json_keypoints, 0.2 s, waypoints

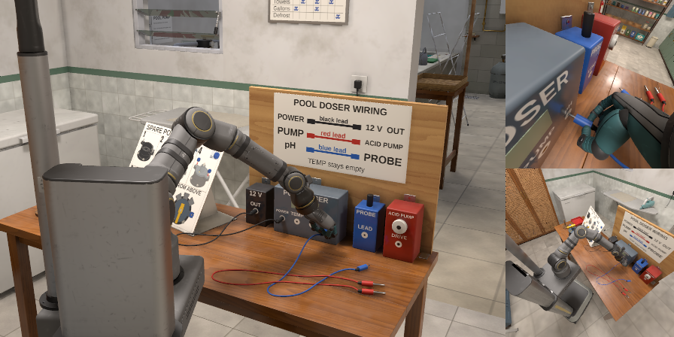R 447 -394 41, 49 4 -87, -41 -87 -27, 2, tips 15 29 90, 15 49 91, 5 38 53. Base. Camera -1040 -353 725, 95 10 -31, 11 -99 0
{"arm": {"points": [388.0, -399.3, 145.4, 451.4, -384.5, 44.0, 442.4, -403.7, 37.9], "thumb": [14.8, 28.6, 90.0], "index": [15.5, 48.6, 91.3], "middle": [5.5, 37.9, 52.6]}, "base": [0.0, 0.0, 0.000]}

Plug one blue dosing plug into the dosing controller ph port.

{"arm": {"points": [391.4, -401.0, 145.3, 454.4, -387.2, 43.6, 446.2, -404.7, 38.2], "thumb": [17.6, 47.7, 78.7], "index": [19.2, 31.0, 78.3], "middle": [5.5, 37.9, 52.5]}}
